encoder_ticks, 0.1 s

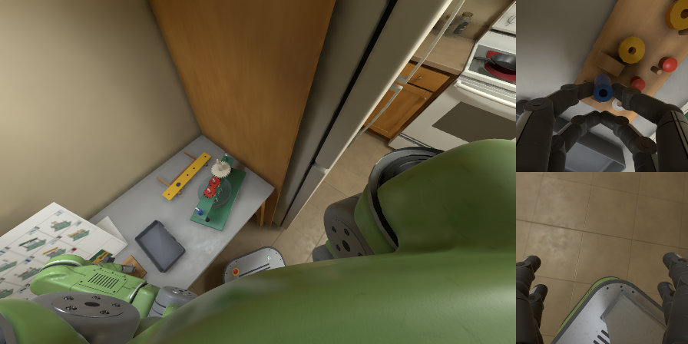R joints 0 -13 -13 19 133 26 83, -172 -260 566, -40 -25 -88, -64 76 8, 126, tips 18 -74 147, 18 74 147, -18 74 147, -18 -74 147. L joints 55 -38 62 74 138 121 -35, 255 450 903, 0 0 -100, 47 88 0, 13, tips 18 15 146, 18 -14 146, -18 -7 146, -18 4 146. Torso joints 831. Base. Head -20 60. Camera 92 -22 1661, 47 -17 -87, -34 -94 0
2048,1897,1905,2267,3567,2348,2988,126,18,-74,147,18,74,147,-18,74,147,-18,-74,147,2676,1617,2757,2888,3620,3430,1653,13,18,15,146,18,-14,146,-18,-7,146,-18,4,146,831,0,0,2048,1821,2731

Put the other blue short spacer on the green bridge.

2048,1897,1904,2268,3567,2349,2988,126,18,-74,147,18,74,147,-18,74,147,-18,-74,147,2676,1606,2783,2893,3600,3463,1633,0,18,5,142,18,2,140,-18,8,139,-18,-13,137,831,0,0,2048,1821,2731
